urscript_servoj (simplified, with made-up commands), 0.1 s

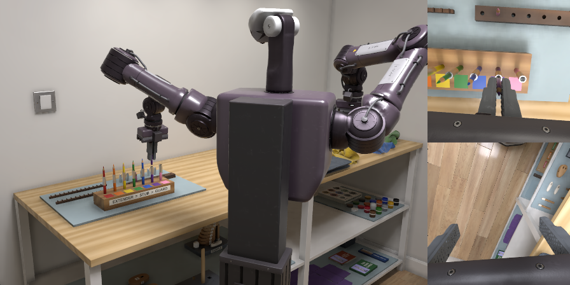R joints 142 25 -129 98 -72 43 154, 489 -150 279, 0 0 -100, 0 100 0, 110. L joints 27 124 -43 114 -64 15 -21, 308 562 160, 8 13 -99, 87 -49 0, 6. Torso joints 722. Base. Camera -1082 -291 621, 89 38 -24, 39 -92 0
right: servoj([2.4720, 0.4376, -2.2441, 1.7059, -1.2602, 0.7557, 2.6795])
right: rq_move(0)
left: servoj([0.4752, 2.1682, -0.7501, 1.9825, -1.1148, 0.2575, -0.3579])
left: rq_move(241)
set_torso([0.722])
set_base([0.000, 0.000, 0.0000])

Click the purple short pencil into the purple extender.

left: servoj([0.4728, 2.1574, -0.7675, 1.9837, -1.0996, 0.2402, -0.3552])
left: rq_move(255)
set_base([0.000, 0.000, -0.0002])
